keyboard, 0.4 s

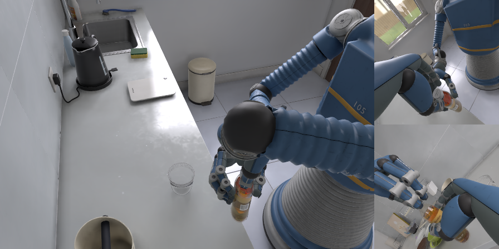R 152 674 451, 3 7 -100, -100 -2 -3, 44, tips 27 40 197, 36 111 199, 7 110 199, -22 108 193. L 150 582 449, -1 100 0, -22 0 -98, 43, tips 26 -40 198, 42 -109 200, 11 -109 200, -18 -65 106. Camera 1702, 0 69 73, 100 0 0

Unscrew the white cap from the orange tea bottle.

R> x15 L> a1 s3 q1 x22 thumb 0 -10 0 index 0 13 0 middle 0 12 0
